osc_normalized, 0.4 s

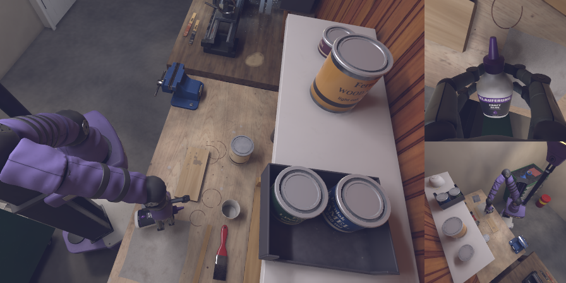R 195 -345 73, 4 -1 -100, -36 -93 0, 19, tips 19 -19 145, 18 17 145, -18 35 146, -18 -38 146. Camera 181 -572 949, 30 38 -87, 84 -55 5

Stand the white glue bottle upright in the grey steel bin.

[0.074, -0.068, 0.076, -0.032, -0.080, -0.056, 0.92, 0.000, 0.000, 0.000, 0.000, 0.000, 0.000, 0.000, 0.000, 0.000, 0.000, 0.000, 0.000]
